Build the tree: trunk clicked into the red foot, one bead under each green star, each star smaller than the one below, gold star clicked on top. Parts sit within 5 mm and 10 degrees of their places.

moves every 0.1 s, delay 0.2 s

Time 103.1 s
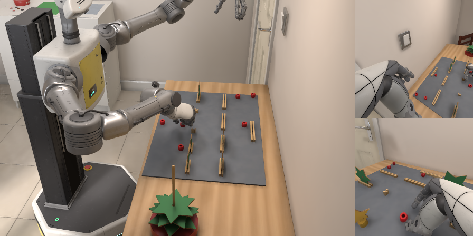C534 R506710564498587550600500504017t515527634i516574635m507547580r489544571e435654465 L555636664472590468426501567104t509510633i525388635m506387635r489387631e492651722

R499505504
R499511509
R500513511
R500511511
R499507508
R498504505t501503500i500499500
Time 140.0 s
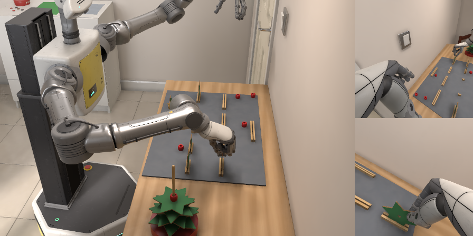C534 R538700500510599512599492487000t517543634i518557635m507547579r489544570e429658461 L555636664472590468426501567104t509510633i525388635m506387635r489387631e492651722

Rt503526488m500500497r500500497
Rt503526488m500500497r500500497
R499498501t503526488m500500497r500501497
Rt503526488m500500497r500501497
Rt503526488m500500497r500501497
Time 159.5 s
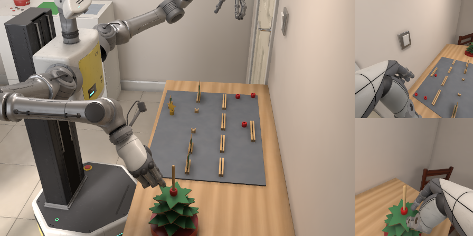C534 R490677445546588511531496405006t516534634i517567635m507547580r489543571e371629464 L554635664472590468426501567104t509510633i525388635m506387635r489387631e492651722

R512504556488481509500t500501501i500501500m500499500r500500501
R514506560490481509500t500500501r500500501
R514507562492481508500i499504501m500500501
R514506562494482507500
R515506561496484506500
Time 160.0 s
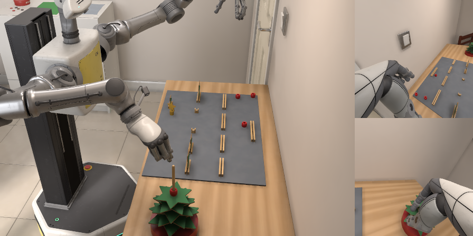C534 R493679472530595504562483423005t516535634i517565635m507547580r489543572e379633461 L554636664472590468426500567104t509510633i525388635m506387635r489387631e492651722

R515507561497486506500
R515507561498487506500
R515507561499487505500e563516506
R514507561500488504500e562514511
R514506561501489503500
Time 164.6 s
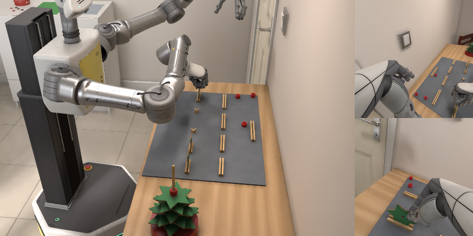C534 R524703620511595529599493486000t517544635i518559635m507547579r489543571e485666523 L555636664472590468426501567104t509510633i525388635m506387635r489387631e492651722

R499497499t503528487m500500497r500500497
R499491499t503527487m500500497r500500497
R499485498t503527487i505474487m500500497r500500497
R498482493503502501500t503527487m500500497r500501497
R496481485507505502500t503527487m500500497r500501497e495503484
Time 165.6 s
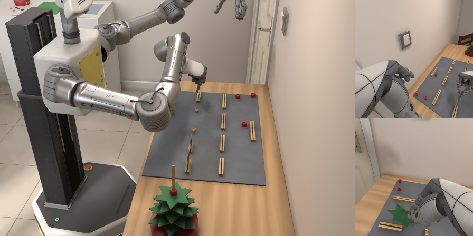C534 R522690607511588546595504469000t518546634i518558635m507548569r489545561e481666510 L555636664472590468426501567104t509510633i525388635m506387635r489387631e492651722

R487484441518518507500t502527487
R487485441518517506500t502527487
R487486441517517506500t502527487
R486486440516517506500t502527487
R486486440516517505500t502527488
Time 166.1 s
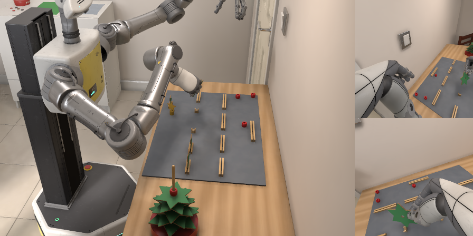C534 R517681576522569569579529446000t518546634i518558635m507549568r489547560e461673483 L555636664472590468426501567104t509510633i525388635m506387635r489387631e492651722

R486487440516517505500t502527488e447508468
R486487441515517505500t502527487
R486487441515517505500t502527487
R485487442515517504500t502527487
R485489442515517504500t502527487
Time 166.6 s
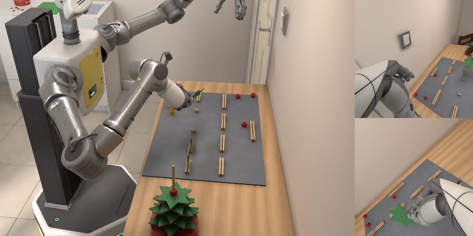C534 R511673544539550577555554436000t518546634i518558635m507549568r489547560e433676464 L555636664472590468426501567104t509510633i525388635m506387635r489387631e492651722

R485489442515518504500t502527487e450499489
R485489442514518504500t502527488e456501493
R485489443514518504500t502527488
R485489443515518503500t502527487
R485490443515519503500t502527487
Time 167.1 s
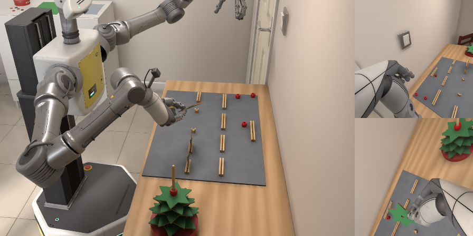C534 R504666512561533572529575440000t518546634i518558635m507549568r489547560e405675455 L554636664472590468426501567104t509510633i525388635m506387635r489387631e492651722

R485491443515519503500t502527487
R485491444514519502500t502527487e479509501
R484491444515520502500t502527488e484510502
R484491444515521502500t502526488
R484493445516522502500t502526488
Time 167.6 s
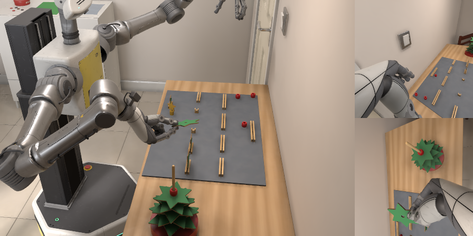C534 R498661481582519555507590457000t518546634i518559635m507549568r489547560e387677455 L554636664472590468426501567104t509510633i525388635m506387635r489387631e492651722

R485495447516522501500t502527487
R487496452516521501500t502527487
R488497458515520500500t502527487
R490499468512517500500t502526488
R493503477509513500500t502526488
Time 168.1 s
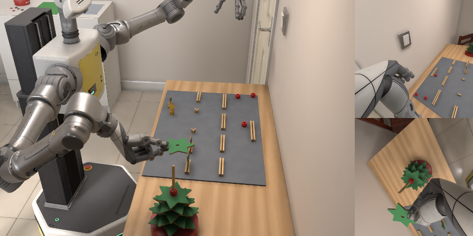C534 R491657451596510525493599486000t518546634i518559635m507549568r489547560e380679455 L554636663472590468426501567104t509510633i525388635m506387635r489387631e492651722

R496507487505508500500t502526488
R498510495t502527488
R498507499500501500500t502527488
Rt502526488
Rt502527487
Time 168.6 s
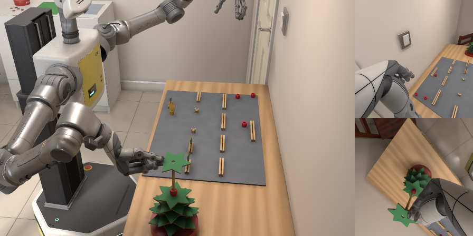C534 R489660442599508510492600499000t518546634i518558635m507549568r489547560e377681456 L555636663472590468426500567104t509510633i525388635m506387635r489387631e492651722

Rt502527487
Rt502527487
Rt501526488
R500498502t501526488
R500498503t501526488
Rt501526488
R499499502t501526488
Rt501526488
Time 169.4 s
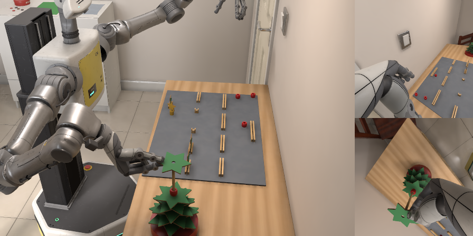C534 R489660442599508510492600499000t518546634i518559635m507549568r489547560e377682456 L554636663472590468426500567104t509510633i525388635m506387635r489387631e492651722

Rt501526488
R499500501t501526488i505473487
R498501501t501526488
R498503501t501526487
R499504501t502526487i505473486
R499505501t502526487
R499506501t502526488
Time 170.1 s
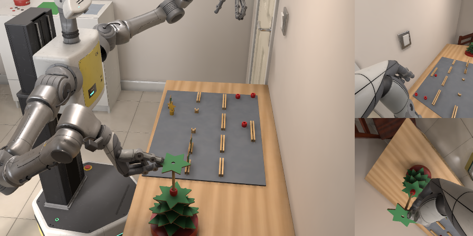C534 R489662442599508510492600499000t518546634i518559635m507549568r489547560e377683456 L554636663472590468426500567104t509510633i525388635m506387635r489387631e492651722

R499505501t501527488
Rt501527488
Rt501527488
Rt501527488
Rt501527488
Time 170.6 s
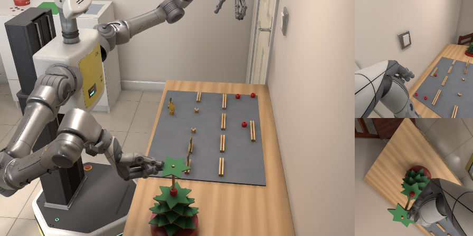C534 R489665442599508510492600499000t518545634i518558635m507549568r489547560e376685457 L554636663472590468426500567104t509510633i525388635m506387635r489387631e492651722

R499506501t501527488
R499518501t501527487
R499527501t501527487
R499531501t501527487e497524506
R499527501t501527488
R499520501t501527488
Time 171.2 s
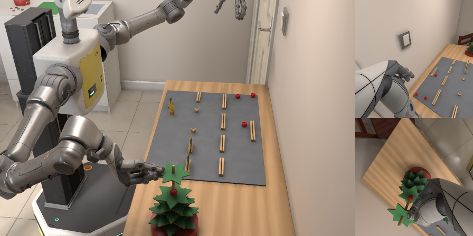C534 R489672442599508510492600499000t518545634i518558635m507549568r489547560e375689458 L554636664472590468426500567104t509510633i525388635m506387635r489387631e492651722

R499513501t501527488
R499510501t501527487
R499507501t500514495i502486495
R499503501t500499500i500499500
R499500501i500501500
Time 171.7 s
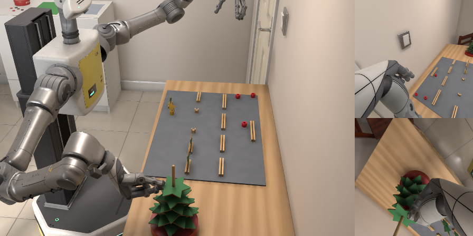C534 R489682442599508510492600499000t518545634i518558635m507549568r489547560e373697460 L554636663472590468426500567104t509510633i525388635m506387635r489387631e492651722

hold
Rt500500499i500501499
hold
Rt499495500i499505500m500500501
Rt499492500i499507500m500501504r500498505
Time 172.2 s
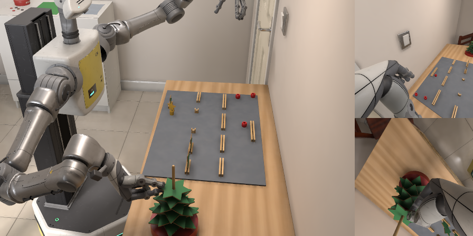C534 R489684442599508510492600499000t517543634i517560635m507549568r489547560e373698460 L554636663472590468426500567104t509510633i525388635m506387635r489387631e492651722

Rt499494500i499505500m500498507
Ri500501500m500499504r500499506
R495498501t500497500i500502500m500499506r500499506
R487498501t499494500i500506500m500500506r500499505
R481496505t498492500i499508500r500499504
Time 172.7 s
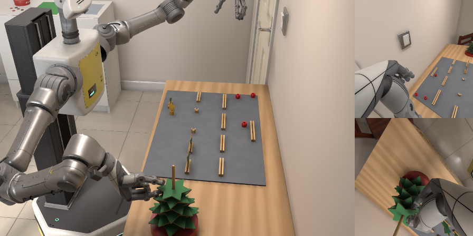C534 R489684442599508510492600499005t516536634i517566635m507547574r489545565e373698460 L554636663472590468426500567104t509510633i525388635m506387635r489387631e492651722

R478491510
R484487520499497501500
R497487532497493503500
R511489543494489505500
R521492551492486507500
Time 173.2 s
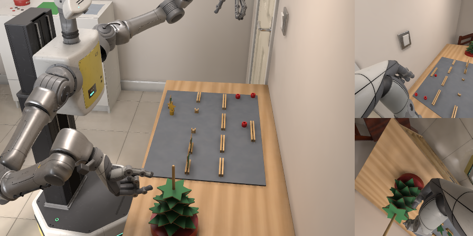C534 R480681446599509511491600498017t515528634i516574635m507547580r489544571e366698462 L554635663472590468426501567104t509510633i525388635m506387635r489387631e492651722

R527495554491484507500e528471487
R530497554490483506500e532470488
R532500553489484505500e537468490
R533502552489485504500e540470492
R533504551489485503500e546476495
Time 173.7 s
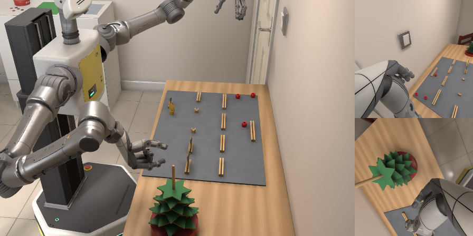C534 R491678474592523532483597480017t515528634i516574635m507547580r489544571e377684456 L555636664472591468426500567104t509510633i525388635m506387635r489387631e492651722

R534505550489485503500e556488499
R535507549488485503500e565500504
R536508550487486502500
R537509551486486501500
R538511551485486501500
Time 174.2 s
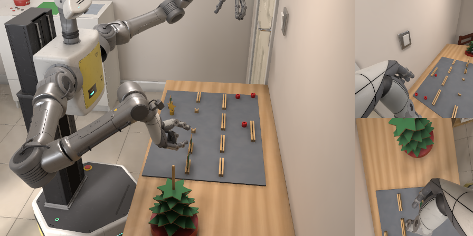C534 R509682502579537549486588455017t515528634i516574635m507547580r489544571e404675455 L555636664472591468426500567104t509510633i525388635m506387635r489387631e492651722

R538512550484487501500
R539513550483487501500
R539515550482488501500
R539517549481488500500
R539518548479488500500
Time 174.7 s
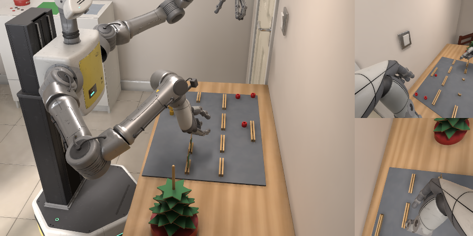C534 R529689529565554554498572430017t515528634i516574635m507547580r489544571e439676467 L555636664472591468426500567104t509510633i525388635m506387635r489387631e492651722

R538518547477489500500
R537519546476489500500e550493552
R536521544474489500500e545492554
R531520538474491500500e538491553
R524516529476493500500e530484548
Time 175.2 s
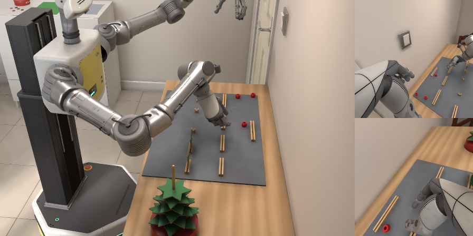C534 R549701554553574542516540410017t515528634i516574635m507547580r489544571e468673491 L555636664472590468426501567104t509510633i525388635m506387635r489387631e492651722

R516512520480495501500e522480537
R510508511486496500500e514483525
R505505504492498500500e507492515
R502500501e504496508
hold
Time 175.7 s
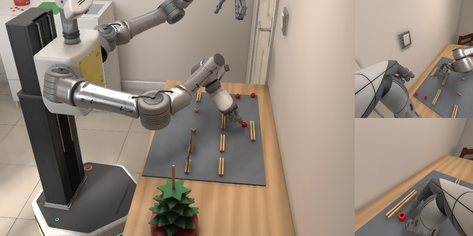C534 R561710568548586517528503404017t515528634i516574635m507547580r489544571e482664512 L555636664472590468426501567104t509510633i525388635m506387635r489387631e492651722

hold
hold
hold
R498500499
R498500498
hold
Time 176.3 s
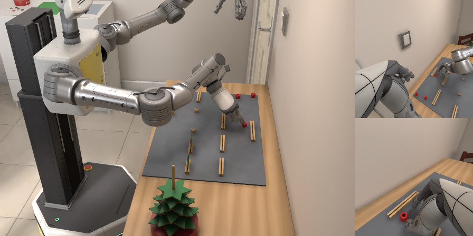C534 R562710568548587514528500404017t515528634i516574635m507547580r489544571e482663514 L555636664472590468426501567104t509510633i525388635m506387635r489387631e492651722

R499499498
hold
hold
R503505501
R508510502
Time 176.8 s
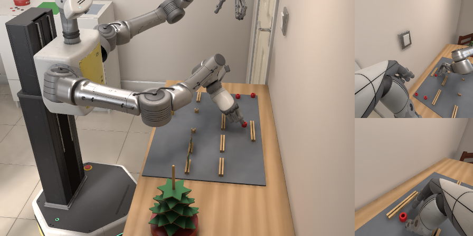C534 R562710567548587514528500404017t515528634i516574635m507547580r489544571e482663513 L555636664472590468426501567104t509510633i525388635m506387635r489387631e492651722

R511512502
R510511502
R506508501
R503504501t500502500
Rt501505500i500496500
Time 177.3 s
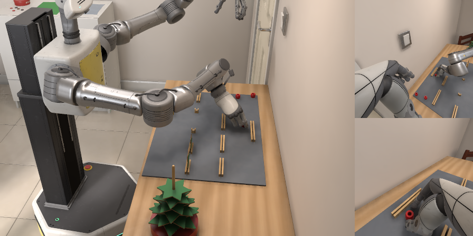C534 R567716569548587514528500404017t515528634i516574635m507547580r489544571e483666517 L555636664472590468426501567104t509510633i525388635m506387635r489387631e492651722

R500500500t501508500i500493500
Rt501504500i501490500
Rt500503500i500496500
Rt500501500i500499500
Rt500506498i500497498m500500499r500500499
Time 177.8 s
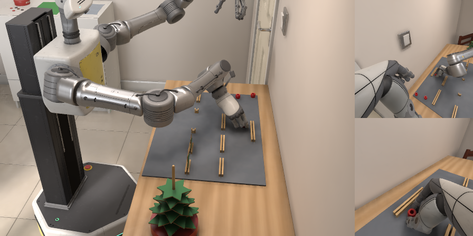C534 R567717569548587514528500404008t516533634i517568636m507547580r489544571e484667518 L555636664472590468426501567104t509510633i525388635m506387635r489387631e492651722

Rt501509498i501493498m500500496r500500497
Rt500508498
R499498499t500508498i501493498m500500497r500500497
R497491497500498500500t500507498i501492498m500500497r500500497
R495482492501496499500t500508498m500500497r500500497
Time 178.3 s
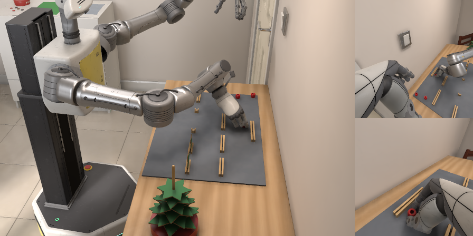C534 R567717569548587514528500404007t516535634i516568635m507548576r489544569e484667518 L555636664472590468426501567104t509510633i525388635m506387635r489387631e492651722

R488475479502493499500t500508498m500500497r500500497
R480471465503491499500t500508498m500500497r500501497
R475469455503490499500
R472469451503490499500t500508498m500500497r500501497
R471470449502492500500
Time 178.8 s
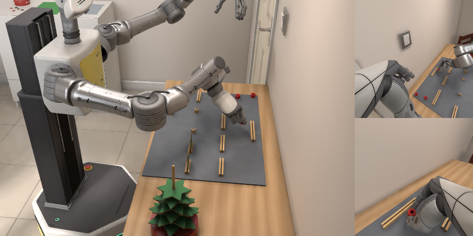C534 R562706559547585522539502408007t516535634i516567635m507548572r489544564e478661504 L555636664472590468426501567104t509510633i525388635m506387635r489387631e492651722

R471471449501493500500t500508498m500501497r500501498
R471471449501494500500
R470472448501494500500
R470473447501495500500
R470474447501496500500
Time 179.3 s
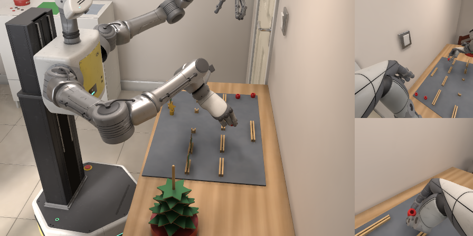C534 R547690532545584531551504414007t516535634i516567635m507549568r489546561e454653477 L555636664472590468426501567104t509510633i525388635m506387635r489387631e492651722

R471474449501496500500
R471474448500497500500
R470475448500497501500
R470476448
R470477448499498500500
